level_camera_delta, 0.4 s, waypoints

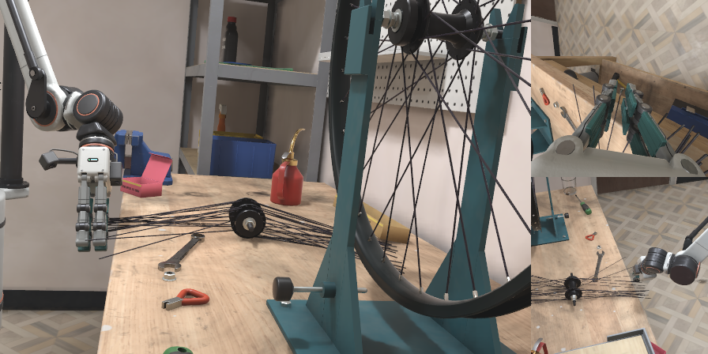R -273 280 942, 17 80 -57, -10 59 80, 16. Camera 275, 1 15 99, 100 -10 0

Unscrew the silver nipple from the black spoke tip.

R500502498539492512497
